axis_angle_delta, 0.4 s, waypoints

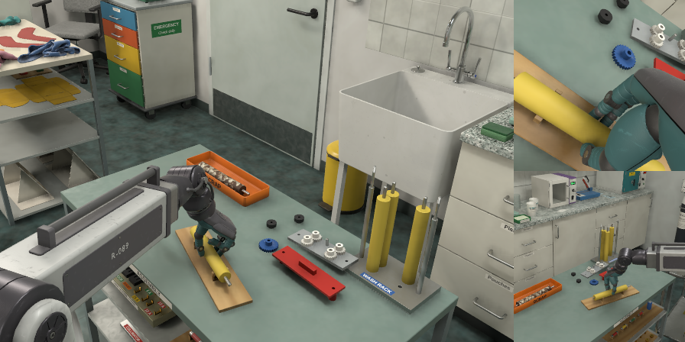R 466 373 39, -25 5 -97, 97 1 -25, 24, tips 15 27 122, 24 66 123, 6 66 123, -8 29 71, -17 30 62. Base. Camera 147 -568 818, 37 79 -49, 91 -41 2

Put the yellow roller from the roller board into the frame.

position: 0.0 -0.1 2.4; rotation: -0.51 -0.79 0.35 0.1; gripper: 1.0; thumb: 0.2 2.0 -0.7; index: -0.2 -1.3 -0.3; middle: 0.0 -1.0 -0.4; ring: 0.0 -0.1 -0.5; little: 0.0 0.0 -0.4
base: 0.0 0.0 0.0
